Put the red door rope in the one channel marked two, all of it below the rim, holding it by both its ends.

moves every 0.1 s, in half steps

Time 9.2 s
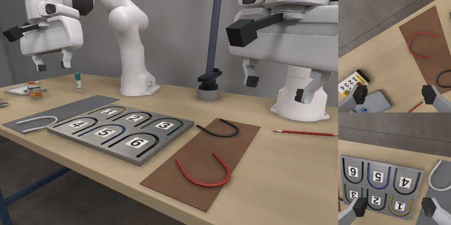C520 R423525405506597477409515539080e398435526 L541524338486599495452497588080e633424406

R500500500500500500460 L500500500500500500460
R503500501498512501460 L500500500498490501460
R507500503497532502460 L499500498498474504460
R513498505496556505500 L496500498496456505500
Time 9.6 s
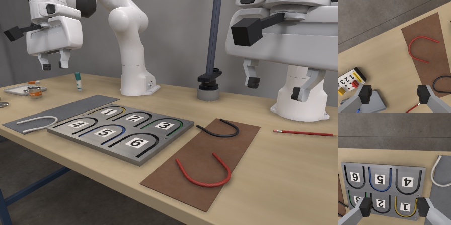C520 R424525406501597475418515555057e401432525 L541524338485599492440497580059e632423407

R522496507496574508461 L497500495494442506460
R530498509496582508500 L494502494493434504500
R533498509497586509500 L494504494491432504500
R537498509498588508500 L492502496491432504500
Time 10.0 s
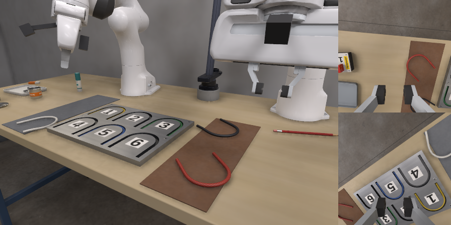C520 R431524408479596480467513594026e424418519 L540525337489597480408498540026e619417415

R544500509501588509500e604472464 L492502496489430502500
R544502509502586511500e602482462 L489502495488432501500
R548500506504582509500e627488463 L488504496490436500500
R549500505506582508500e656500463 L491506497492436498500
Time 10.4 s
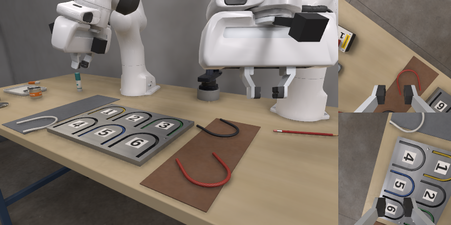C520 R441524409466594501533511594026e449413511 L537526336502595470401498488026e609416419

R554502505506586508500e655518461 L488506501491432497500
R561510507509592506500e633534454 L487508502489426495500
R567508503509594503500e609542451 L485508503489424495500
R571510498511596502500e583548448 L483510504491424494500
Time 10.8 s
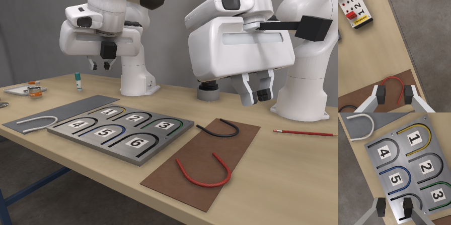C520 R455526410473592530587509549026e479419501 L534527336523593470424498435026e606418413

R573512497510598500500e561548447 L482512505493422490500
R574512496511598498500e541542453 L481514508495422489500
R577514492511598495500e524536457 L479514512497422488500
R578516486512600492500e511526466 L477516513498422489500
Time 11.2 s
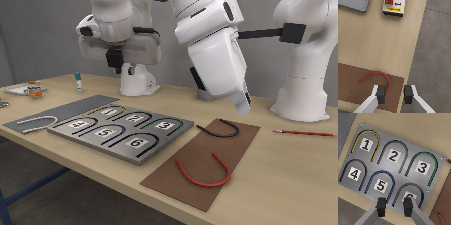C520 R472529409505589546597508475026e489429491 L530530338543589488475499403026e599426402

R576516485510600491500e503516479 L475520517499422488500
R577516482507600488500e500504493 L473520518501422487500
R578520476504600488500e500496507 L472522519504422488500
R576522473502598489500e501490516 L473524521505424489500
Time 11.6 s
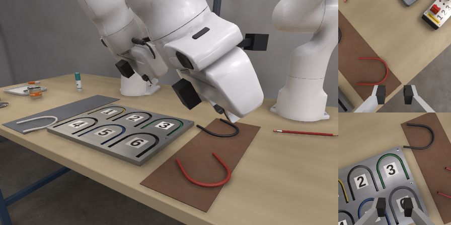C520 R490534404543585531552506414026e491431489 L524535342549585518536499407026e590437392

R575524471501596487500e505486525 L472528523506426491500
R572524468497594488500e511488531 L471528525507426493500
R569528466495592489500e521494531 L471530525510428493500
R567530464493590490500e531504528 L470532527511430495500
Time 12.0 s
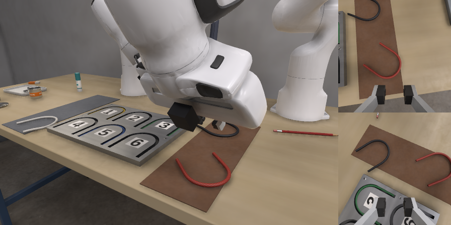C520 R506541397559580492482504402026e495430495 L518541347536581547581499441026e587446386

R562534463493586493500e543518521 L470536530509434496500
R557538464491582494500e556532515 L470538530508436497500
R552540460491576494500e564548510 L472540533507440500500
R549542458491570497500e567564503 L475542534508444502500
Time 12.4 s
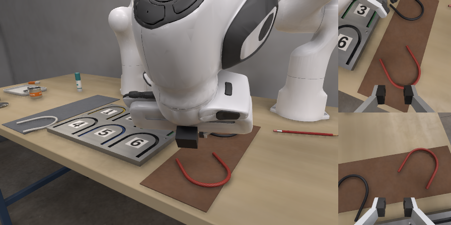C520 R519550388546577455428502430026e507437498 L511550355511577563599498485026e589449383

R543546456492564498500e565576497 L475546538507450503500
R537546458492554498500e559582491 L478548539505456504500
R527544458493544500500 L481546537505464504500
R519540463494532502500 L486542533502472503500
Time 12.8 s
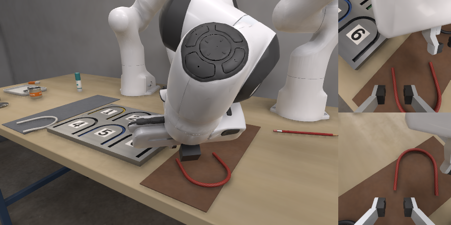C520 R526560379525574438407501463026e519454495 L506560363490573567599499517026e592450381

R511532471496522501500 L492534527499482503500
R507520478496512501500 L495522521499490503500
R501506487 L497510509
R501500497498500501500 L499502503
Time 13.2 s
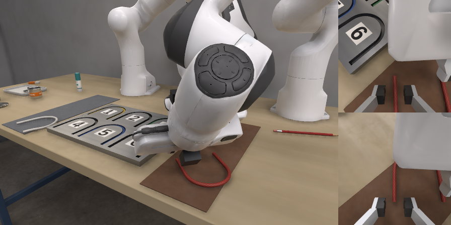C520 R528565376520573435404500471026e522463492 L505564367484573566597500523026e592450381

L500500500500500500500
R500498500500500500500
L500500500
hold
hold
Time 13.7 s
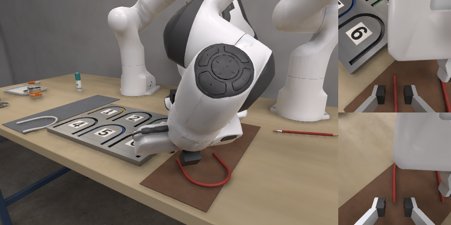C520 R528564376519573435404500471026e522463492 L505564367484573566597500524026e592450381

R503510493500502500500 L498510508497502499500
R505522487 L498522516
R504534488500502500500 L498534516497502499500
R503536491500502500500 L500536507
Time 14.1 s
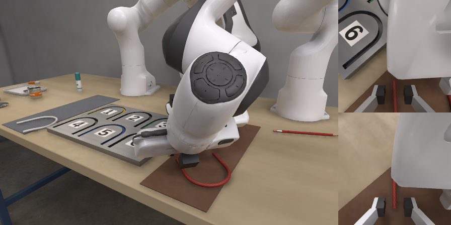C520 R528569374518573434404500473026e522467490 L505569369485574565597500522026e591452380

R502530496500502500500 L499528506
R501518497 L498520501497502499500
R499508498
L501502502500500500500
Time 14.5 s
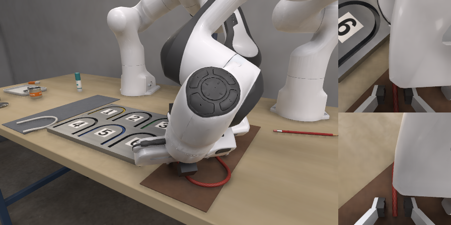C520 R529573373518573434404500474026e523471489 L505573370486575565598500521026e589454380

hold
hold
R500502500500500500474 L498500501500500500474
hold
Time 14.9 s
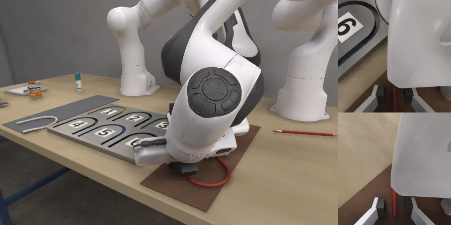C520 R529573373518573434404500474022e523471489 L505573370486575565598500522026e589454380

L500500500
hold
hold
hold
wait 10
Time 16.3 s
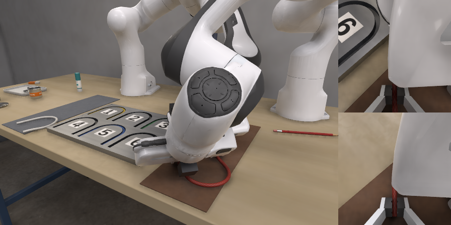C520 R529573373518573434404500474006e523471489 L505573370486575565598500522006e589454380

Le478490515
Le458480531
L500500500e451478538
Le451482538
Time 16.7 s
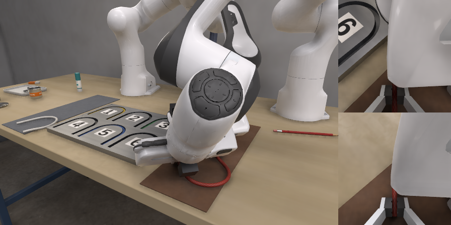C520 R529573373518573434404500474006e523471489 L505573370485575565598500522006e583451385

Le452484540
Le452488540
Le455492540
Le455496540
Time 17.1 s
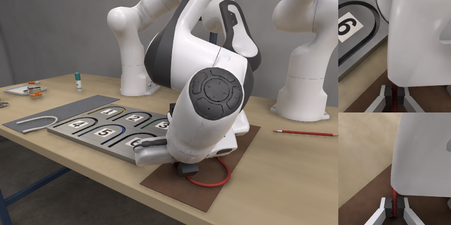C520 R529573373518573434404500474006e523471489 L505573370485575565598500522006e572448393

Le455498540
Le458502541
Le458504541
Le458508541
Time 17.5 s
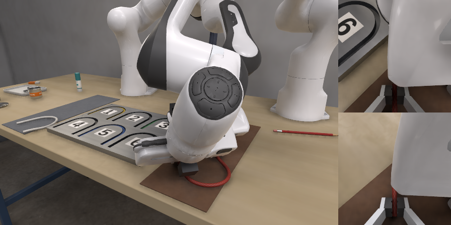C520 R529573373518573434404500474006e523471489 L505573370485575565598500522006e563448402

Le459512542
Le459516542
Le460520544
R500500500 Le461522543
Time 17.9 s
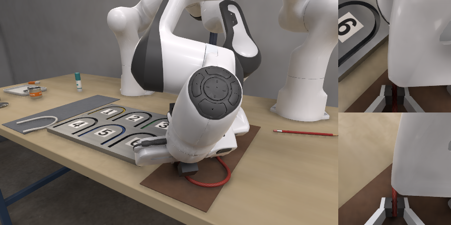C520 R529573373518573434404500474006e523471489 L505573370485575565598500522006e554451412

R503484505503498501500 L494484499500498500500
R511464512507494503500e484452501 L488462496500494500500
R515440526512486504500e471420507 L483440497500488500500
R513428544515480504500 L480430506500484500500
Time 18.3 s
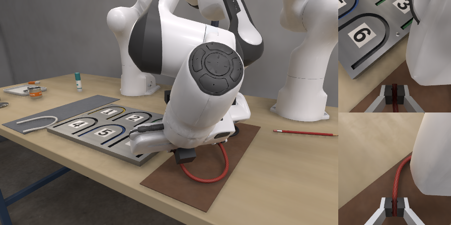C520 R531564377521578440406500466006e520462490 L502563370481575563596500529006e554448417

R504424560515476504500 L479428512500480500500
R493432572513472505500 L483432518500476500500
R482442580512470507500 L485440527500474500500
R472450584511470505500 L486448529500474500500
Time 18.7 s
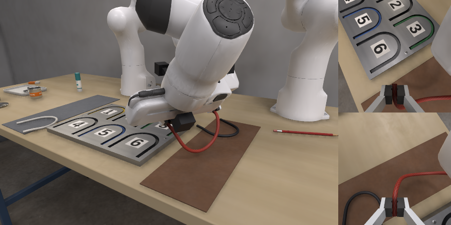C520 R528549394529583453415499447006e508439497 L498549374469575558589500547006e561436423

R463458585508470504500 L485458534500474500500
R456466585507468503500 L487464538500474500500
R451474584506466501500 L487472542500472500500
R442480582503466501500 L487478545500470500500
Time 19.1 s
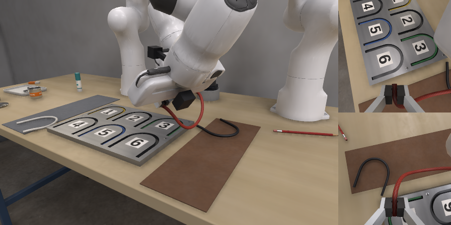C520 R518542412538585463432499427006e490423505 L495542383457575550576500565006e570427430

R438486580503466501500 L488484549500470500500
R433490576503466501500 L489488551499472498500
R430494571502466499500 L488494554499472498500
R429496567501466497500 L486496555500470500500
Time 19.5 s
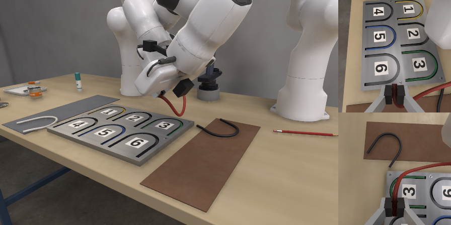C520 R503540429547584474453499412006e468414511 L492540394447575539559500581006e577421436

R428500561499466496500 L486500558500470500500
R429504555499464496500e403494527 L486502558500470500500
R429508548501466494500 L484506559500470500500
R431510544501466494500 L483508557500470500500
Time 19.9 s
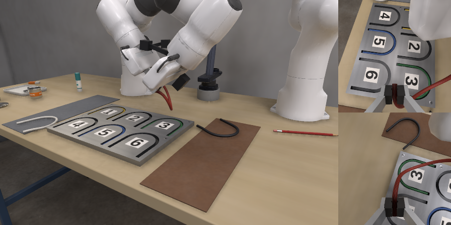C520 R490540439555582486476500403006e447412517 L490540406439575527540500592006e581418441

R432510539500466493500 L481510558499470498500
R435510532500466493500 L481512558499470498500
R437512525502466492500 L479514558500470500500e477512537
R440514521502466492500 L475516556500472500500e471516543
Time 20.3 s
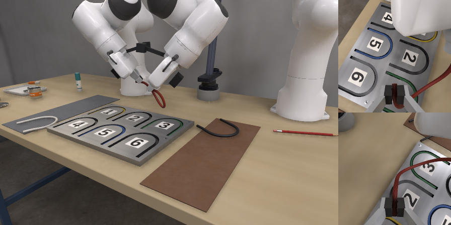C520 R474543447562578504506500400006e441412520 L485543420435575509514500599006e577420448

R442514515502466492500 L473516552500472500500e470520545
R446514510503466493500 L473514550500470500500
R451514506503466493500 L474516547500470500500
R456514503504468492500 L473516545502470499500e472532565
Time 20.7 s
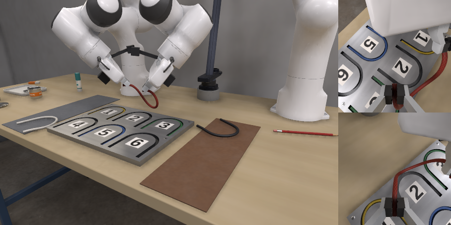C520 R462546450563574521532500405006e451413510 L479546431435576494491500600006e571425458

R466512499503474493500e586524427 L476514536500476500500e477532566
R476508497502480496500 L480508523499484503500e486524551
R489504498502490496500 L488504511501492502500
R497502499502498499500
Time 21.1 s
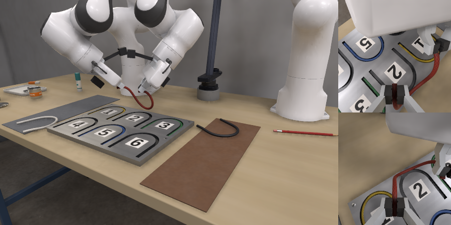C520 R458548449563572530544500410006e465417499 L475548435436576487480500598006e567430469

hold
hold
hold
hold
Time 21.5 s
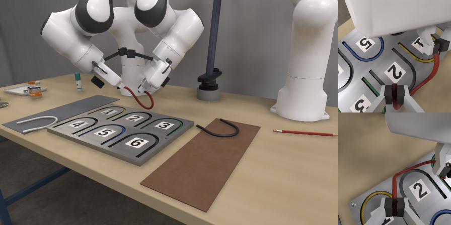C520 R458548449562572530544500410006e465417499 L475548435436576487480500598006e567430468

L500500500500498500500
hold
Re481496503
Re468494507
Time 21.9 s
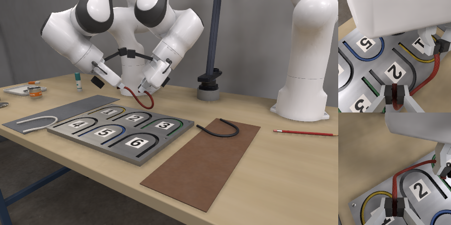C520 R458548449562572530543500410006e463417499 L475548435436576487479500598006e567430469

Re471494507
R500500500e476496507
Re477498506
hold
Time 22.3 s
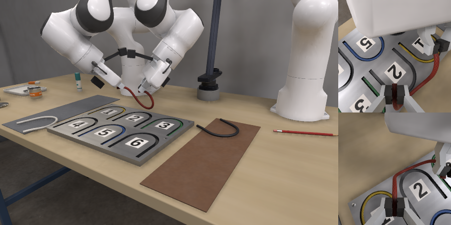C520 R458548449562572530544500410006e457416500 L475548435436576487479500598006e567430469

hold
hold
R498512501 L499512498e495510513
R494526499 L495526496e485520524
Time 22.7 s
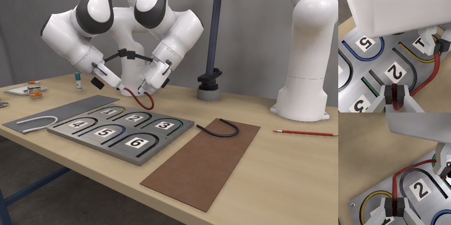C520 R458550449562572530544500410006e458416500 L475550435436576487479499598006e566431470

R489534488 L491534487e478528525
R486534476 L486534476e475530520
R485534471 L484534470
R484534472 L484534470
